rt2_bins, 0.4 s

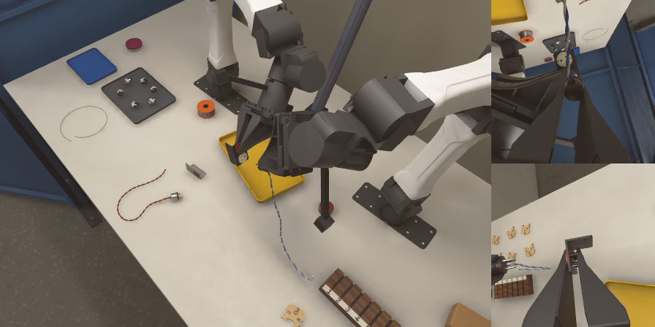R 299 13 229, 71 20 -68, -6 -94 -34, 9. L 308 91 260, 5 -83 -55, 88 -22 41, 17. Camera 601 319 787, -42 -40 -82, -69 72 0

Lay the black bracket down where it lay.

0 128 126 128 123 129 126 255 129 131 130 129 126 129 230
